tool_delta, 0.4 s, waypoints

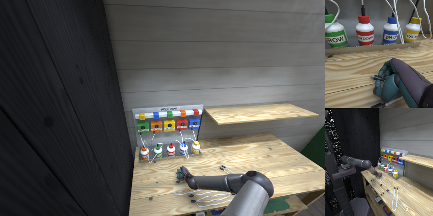R 130 927 542, -49 85 20, 38 0 93, 3, tips 18 33 107, 18 59 109, 7 43 74, -10 40 66, -22 39 59. Base. Camera 925, 0 47 88, 100 0 0

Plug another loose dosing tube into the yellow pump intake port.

R502500497500500500497t503522486i504479485m500500495r500500495l501501497 B500500500
